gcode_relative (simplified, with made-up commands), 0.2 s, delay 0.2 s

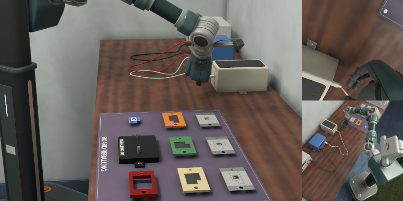R 112 -663 80, 86 41 -29, -31 -3 -95, 17, tips 15 31 124, 24 62 125, 6 64 125, -10 41 64, -22 40 57. Base. Camera -1256 -1276 536, 80 48 -35, 51 -86 0

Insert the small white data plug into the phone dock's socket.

G91 G1 X0.1 Y-0.6 Z-0.2 A0.0 B0.0 C0.0 S16.5
M100 (ring) 0.0 -1.0 0.6
M100 (little) -0.3 -1.1 0.8
